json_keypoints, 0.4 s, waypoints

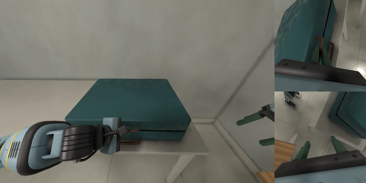R 395 -413 215, 24 30 -93, 71 59 37, 70. L 442 42 149, 55 -51 -66, -77 -1 -64, 10. Base. Head 0 34. Camera 206 1 520, 82 0 -57, 0 -100 0
{"right": {"points": [366.3, -448.9, 325.8, 362.8, -440.2, 197.9, 427.2, -386.7, 231.6]}, "left": {"points": [375.8, 103.9, 228.5, 430.1, 42.3, 139.7, 453.2, 42.5, 158.7]}, "base": [0.0, 0.0, 0.000], "head": [0.000, 0.600]}

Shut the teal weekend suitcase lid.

{"right": {"points": [365.8, -449.3, 325.8, 362.3, -440.6, 197.9, 426.7, -387.1, 231.6]}, "left": {"points": [374.9, 102.8, 224.7, 429.8, 40.2, 137.1, 451.4, 40.6, 154.9]}, "base": [-0.1, 0.0, 0.000]}
